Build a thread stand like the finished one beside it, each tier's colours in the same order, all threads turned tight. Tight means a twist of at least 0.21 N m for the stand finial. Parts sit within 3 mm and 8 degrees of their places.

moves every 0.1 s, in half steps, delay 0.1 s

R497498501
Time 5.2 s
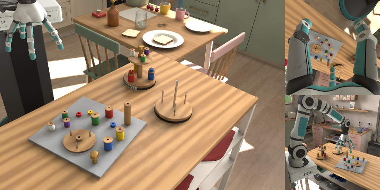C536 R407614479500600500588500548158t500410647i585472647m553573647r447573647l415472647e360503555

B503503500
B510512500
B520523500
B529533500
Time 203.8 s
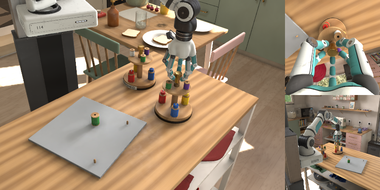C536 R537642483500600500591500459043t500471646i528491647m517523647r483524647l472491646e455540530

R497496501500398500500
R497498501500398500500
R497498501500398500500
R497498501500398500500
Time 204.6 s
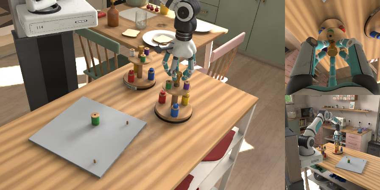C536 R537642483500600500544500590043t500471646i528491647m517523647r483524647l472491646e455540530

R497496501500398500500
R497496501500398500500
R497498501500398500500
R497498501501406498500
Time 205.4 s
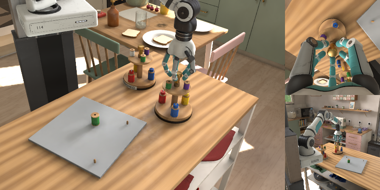C536 R537641482500600500427500568043t500471646i528491647m517523647r483524647l472491646e455540530

hold
R497498501i499500500r500499500
R499496502500502500500t500504500i496501500m498497500r502496500l503501500
R498496503500504500500i495502500m497496500r503496500l504501500
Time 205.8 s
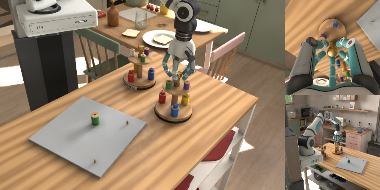C536 R537642483500600500426500568043t500471646i528491647m517523647r483524647l472491646e455540530

Rt500504500i495502500m497496500r503496500
R497498501t500504500i495502500m497496500r503496500l504501500
Rt500504500i495502500m497496500r503496500l504501500
Rt500504500i495502500m497496500r503495500l504501500
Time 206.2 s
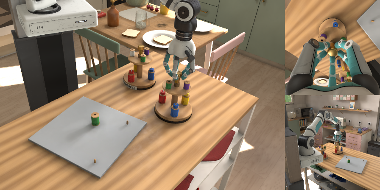C536 R538642483500600500427500569031t500476646i522493647m514519647r486519647l476492646e455540530

R497498501500522500500t500504500i499500500m497496500r503495500l504502500
R497498501500554500500t500501500m500499499r501499499l504502500
R497498501500578500500t500499500i500500499m500500499l504502500
R497498501500594500500t500503499i494502498m496496498r503495498l503500499
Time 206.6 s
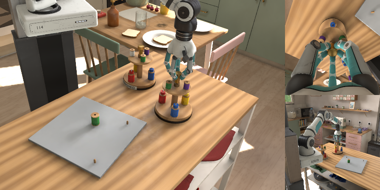C536 R538642483499600500448500585027t500478647i521493647m513517647r488517647l480494647e455540530

R497498501498600499500t500507497i490504495m493492496r506491496l507501496
R496498502498602499500t500510495i486505493m490488493r508487493l511503493
R497498501500604500500i486505493r509488493l512503494
R497498501501604498500l512503494
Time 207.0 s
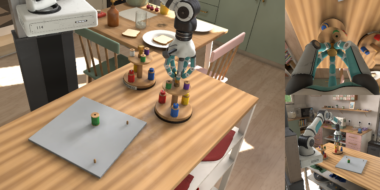C536 R538642483500600500520500598024t500479646i519493647m512515647r488516647l480494646e455540530

R497498501500602500500t500509496
R497498501500602500500l511503494
R497498501500602500500
R494498501500602500500
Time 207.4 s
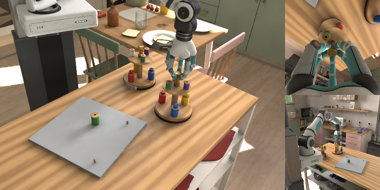C536 R538642483500600500583500556024t500479646i519493647m512515647r489516647l480494646e455540530

R494498501500602500500
R496498502500604500500
R496498502500604500500
R496498502500602500500
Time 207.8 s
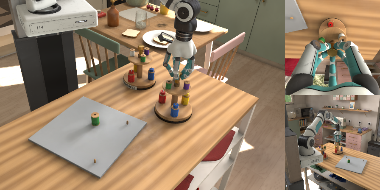C536 R538642483500600500598500483024t500479646i519493647m512516647r489516647l480495646e455540530

R496498502500602500500
R496498502500602500500
R496498502500602500500m492489493r509488492
R496498502500602500500
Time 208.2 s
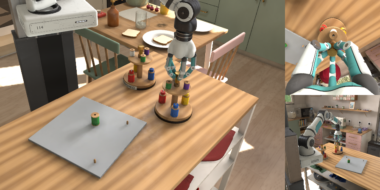C536 R538642482500600500559500419024t500479646i519493647m512516647r489516647l480495646e455540530

R496498502500604500500
R496498502501604498500
R496498502501602498500
R496498502500602500500
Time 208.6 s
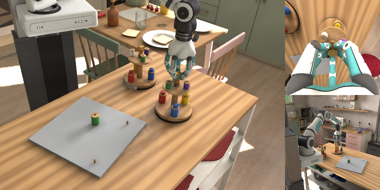C536 R537642482500600500486500401024t500479646i519493647m512515647r489516647l480495646e455540530

R498498503500602500500i487504493l510503495
R498498503500602500500
R498498503500602500500
R498498503500604500500
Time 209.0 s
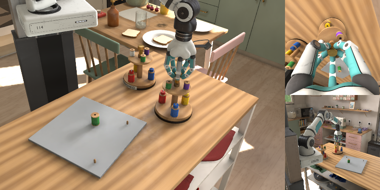C536 R537642482500600500421500439024t500479646i519493647m512515647r489516647l480495646e455540530

R498498503501604498500
R499498502501598498500
R499498502500586500500
R499498502500564500500
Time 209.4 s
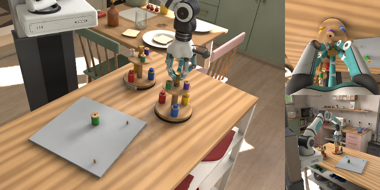C536 R537642483500600500400500509024t500479646i519493647m512515647r489516647l480495646e455540530

R499498502500532500500
hold
Rm492489493r508487492
hold
